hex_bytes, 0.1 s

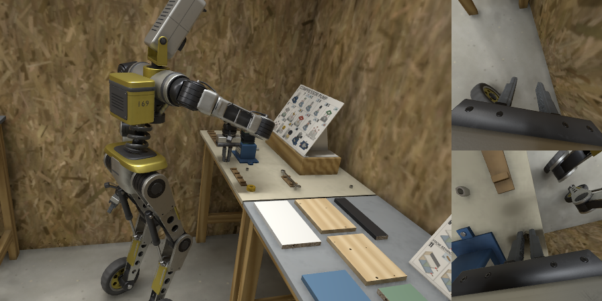R 71 634 1506, 0 100 0, -97 0 -23, 12. L -513 1028 1587, -44 89 13, 21 -4 98, 40. Base. Camera 1448, 4 36 93, 99 -11 0

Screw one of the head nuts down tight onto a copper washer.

7FF8007A5800800800FFB800800800800800800A38800800800
